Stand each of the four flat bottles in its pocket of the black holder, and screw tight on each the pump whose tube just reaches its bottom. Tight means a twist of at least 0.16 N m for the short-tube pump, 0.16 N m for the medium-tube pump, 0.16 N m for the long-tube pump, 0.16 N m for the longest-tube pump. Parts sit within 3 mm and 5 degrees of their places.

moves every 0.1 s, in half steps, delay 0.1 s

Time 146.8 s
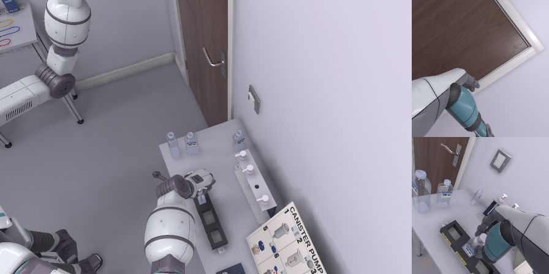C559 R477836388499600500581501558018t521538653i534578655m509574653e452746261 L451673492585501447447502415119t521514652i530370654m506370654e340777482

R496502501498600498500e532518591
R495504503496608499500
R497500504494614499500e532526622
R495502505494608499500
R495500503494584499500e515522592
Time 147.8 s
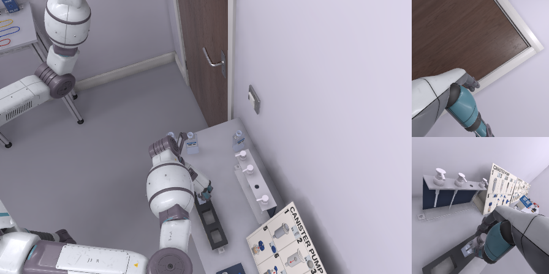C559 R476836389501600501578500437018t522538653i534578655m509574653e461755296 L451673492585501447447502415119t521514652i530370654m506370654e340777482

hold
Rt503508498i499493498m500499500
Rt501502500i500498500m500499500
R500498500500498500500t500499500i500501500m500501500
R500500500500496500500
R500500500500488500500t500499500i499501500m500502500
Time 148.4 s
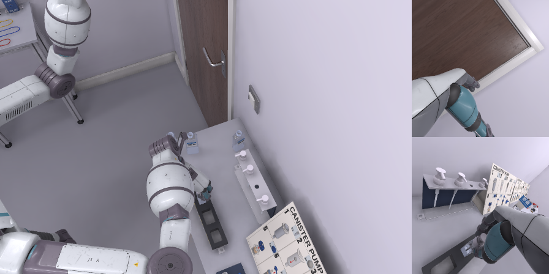C559 R476835389500600500578500437020t521536653i534579656m509574653e461755296 L451673492585501447447502415119t521514652i530370654m506370654e340777482

R500500500500476500500
R500500498500448502500t500497500i500503500m500504500
R500500498502420502500t500493500i500508499m500510500e488474422
R501500496502400500500t500490500i500510499m500513501
R501498496504390501500t500489500i500510499m500513501e473470385
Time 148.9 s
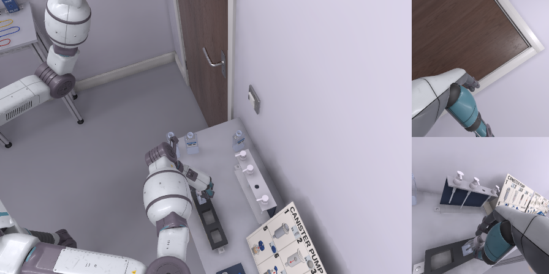C559 R476836389500600499595500469028t521533653i534583655m509580653e460752287 L451674493585501447447502415119t521514652i530370654m506370654e340777482

R501500496504390503500t500489500i500509500m500512501
R503498496504394501500i500507500
R502498498506406501500e468480421
R502500498506418503500
R502498500504426503500
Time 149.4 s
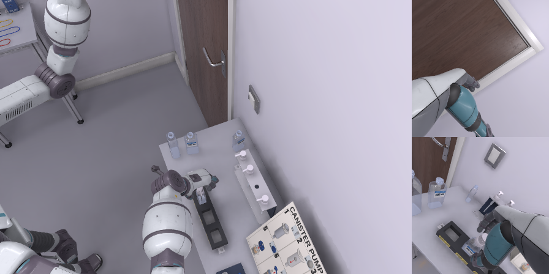C559 R476836388501600498580501560057t521519653i534597655m509596655e453746263 L451673492585501447447502415119t521514652i530370654m506370654e340777482

R504500499504436503500e492482480
R504500501504444503500
R504500501504448503500m500501500e502478502
R502500500502450502500
R504498501502450502500
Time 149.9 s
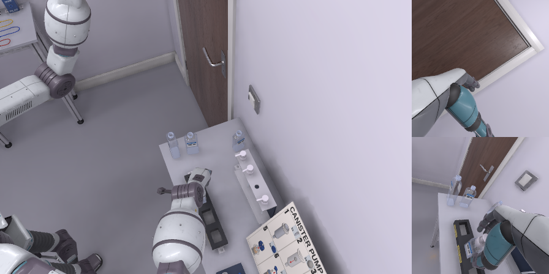C559 R476836388500600499534501594058t521519653i534597655m509597655e451741259 L451673492585501447447502415119t521514652i530370654m506370654e340777482

R502500500500450502500
R502500502500450502500e510500522
R502500502502448502500
R502500502502444502500
R502500502500436502500e517518542
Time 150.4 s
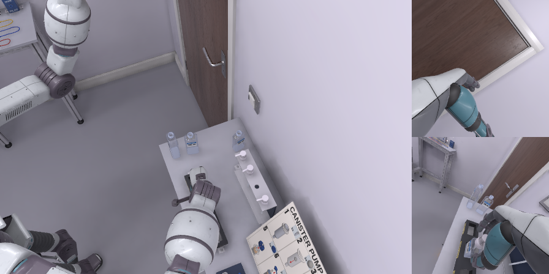C559 R477835389501600500488500599058t521518653i534597655m509597655e453740263 L451673492585501448448502415119t521514652i530370654m506370654e340777482

R501500504500428502500
R502500502500420502500e524516570
R500502502498406502500
R499500504498394502500e529512607
R499500504498390502500
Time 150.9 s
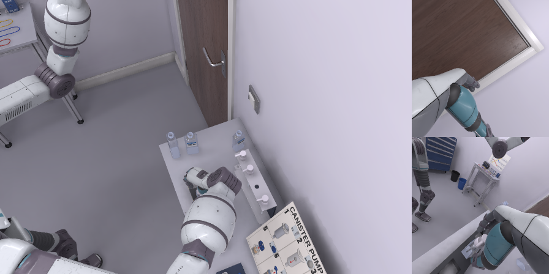C559 R477835389501600501427500568058t521518653i534597655m509597655e458745277 L451673492585501448448502415119t521514652i530370654m506370654e340777482

R499500504496390501500e521504618
R499500504496390501500
R497500504496400499500e508492599
R496502499496418499500
R500498500496440499500
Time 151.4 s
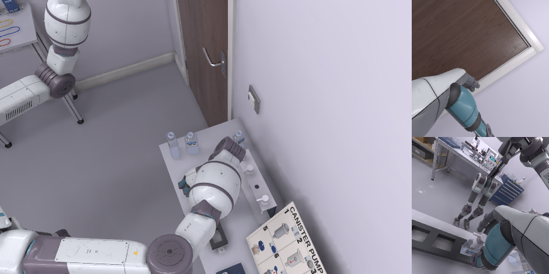C559 R476836390500600502403500477058t521518653i534597655m509597655e462746304 L451674492585501448448502415119t521514652i530370654m506370654e340777482

R500500498494462499500
R500502500496480497500
R502500500498492498500
hold
hold
